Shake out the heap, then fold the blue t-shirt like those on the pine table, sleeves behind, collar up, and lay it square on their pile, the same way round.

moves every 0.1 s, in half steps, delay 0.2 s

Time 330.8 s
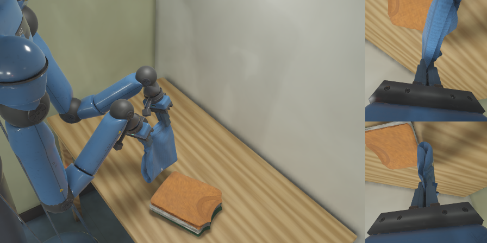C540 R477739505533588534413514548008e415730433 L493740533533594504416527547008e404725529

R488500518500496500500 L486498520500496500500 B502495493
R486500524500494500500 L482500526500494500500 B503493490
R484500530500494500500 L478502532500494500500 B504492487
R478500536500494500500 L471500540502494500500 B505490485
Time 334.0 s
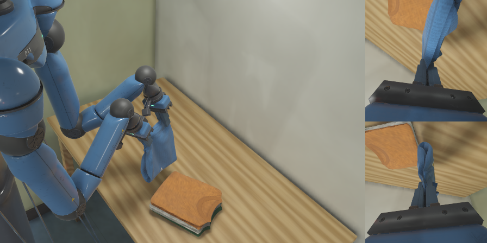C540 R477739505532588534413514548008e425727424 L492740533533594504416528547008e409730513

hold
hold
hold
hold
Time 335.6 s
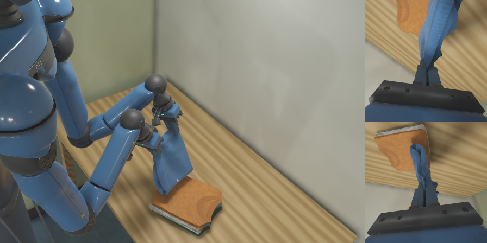C540 R484739495532588534413513548008e432727415 L500740523533594504416527547008e416730504

hold
hold
hold
hold
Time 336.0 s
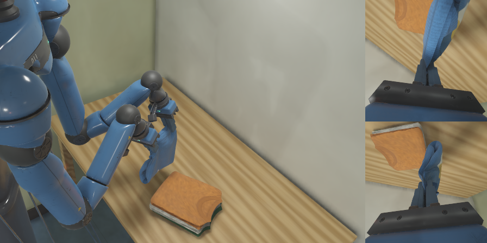C540 R484739496532588534413514548008e432727415 L499740524533594504416528547008e416730504

hold
hold
hold
hold
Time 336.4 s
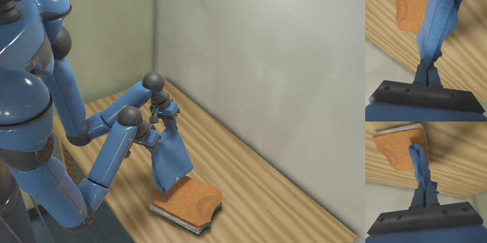C540 R483739496533588534413514548008e432727415 L499740524533594504416528547008e416730504

hold
hold
hold
hold
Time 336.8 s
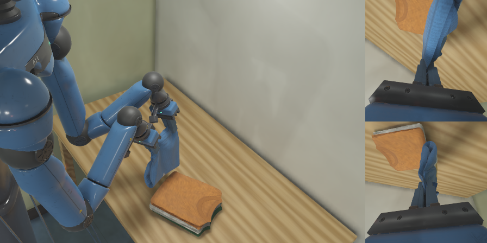C540 R484739496532588534413514548008e432727415 L499740524533594504416527547008e416730504

hold
hold
hold
hold
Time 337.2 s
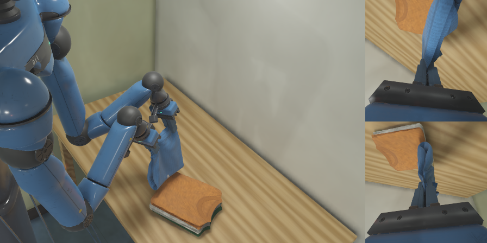C540 R484739496533588534413514548008e432727415 L499740524533594504416528547008e416730504

hold
hold
hold
hold
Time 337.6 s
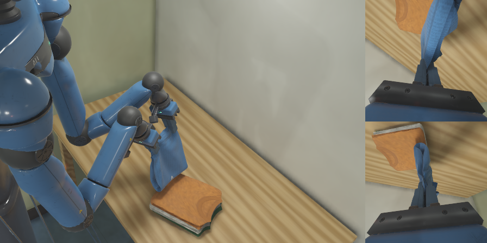C540 R484739496532588534413514548008e432727415 L499740524533594504416528547008e416730504

hold
hold
hold
R496506496500500502500 L496506498502500502500
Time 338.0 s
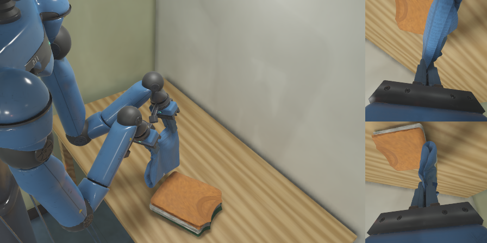C540 R484739496532588534413514548008e432727415 L499740524533594504416528547008e416730504

R494512494500500504500 L494512494502500506500
R492516492502500506500 L494518492502500508500
R492520490502500506500 L494520490504500508500
R494524488502500508500 L494524488504500510500
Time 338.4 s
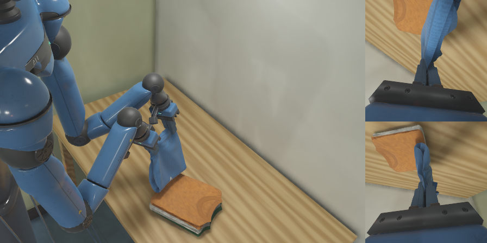C540 R483741495531589534413512548008e431728413 L498741523530595505415525547008e416730504

R494524486502500508500 L494524488504498510500
R498522486502500508500 L496522488504498510500
R500520486502500508500 L500520488504500508500
R504518486502500506500 L506516488502500508500
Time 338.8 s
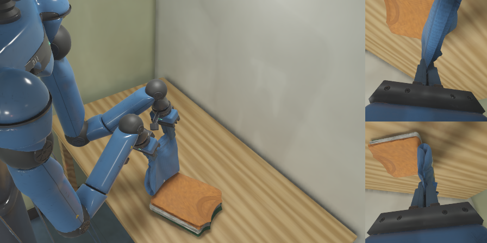C540 R482746493526590535413506549008e430728410 L497747521523597508414517547008e416730503

R510514486502498504500 L510514486502500508500
R516512486500498506500 L516512486502500506500
R522512484500500506500 L522512486502500506500
R528510484502500504500 L528512484500500506500
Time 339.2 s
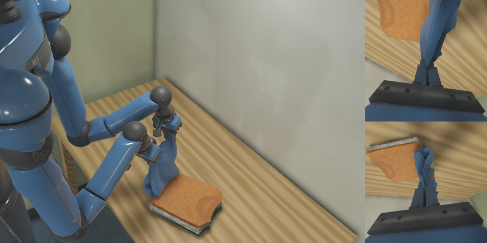C540 R483750490521591536412502548008e430729408 L499751518517598510413511548008e419729503

R530510482502500504500 L532510482500500506500
R532510482502500504500 L532510482502500506500
R534510482500500504500 L532510482502500506500
R534510480500500504500 L534510482502500504500
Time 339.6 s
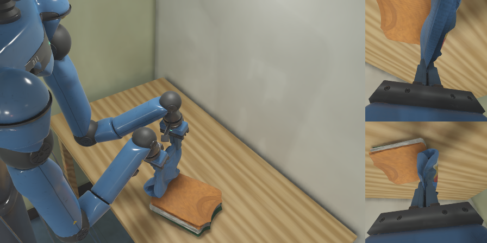C540 R490753486518591537413498548008e432729407 L505753514513599510412506548008e426728503

R532510482502500504500 L534510482502500504500
R530512482502500504500 L532512484502500506500
R526512484500500504500 L528512486
R516506490500500502500 L516506490500500502500
